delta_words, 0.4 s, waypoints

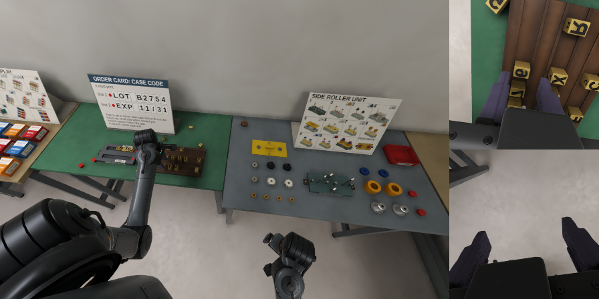R 202 744 5, 0 100 0, 74 0 -67, 94. L -309 745 380, 0 100 0, 11 0 99, 37. Base. Head 42 59. Camera 1666, 0 85 52, 100 0 0

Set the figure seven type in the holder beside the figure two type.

R right 0 tipaway 0 L right 20 near 7 tipaway 0 B500500500 E499500
